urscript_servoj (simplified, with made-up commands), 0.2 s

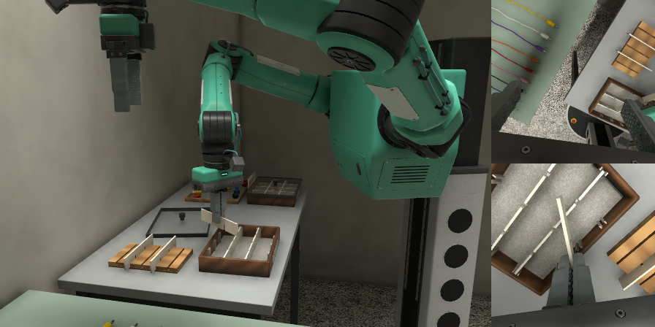R joints 110 0 -114 97 -72 65 -36, 482 107 89, 1 0 -100, 82 57 1, 2. L joints 124 46 -103 79 111 -106 34, 622 343 374, 0 0 -100, 0 -100 0, 110. Torso joints 555. Camera 508 1000 419, -10 -97 -22, -99 10 -1
right: servoj([1.9214, 0.0018, -1.9854, 1.6888, -1.2520, 1.1388, -0.6340])
right: rq_move(250)
left: servoj([2.1612, 0.7996, -1.7931, 1.3835, 1.9364, -1.8495, 0.5897])
left: rq_move(0)
set_torso([0.555])

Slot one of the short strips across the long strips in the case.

right: servoj([1.9107, 0.0385, -1.9583, 1.8188, -1.3080, 1.1465, -0.9070])
right: rq_move(255)
left: servoj([2.1615, 0.7989, -1.7931, 1.3823, 1.9361, -1.8500, 0.5892])
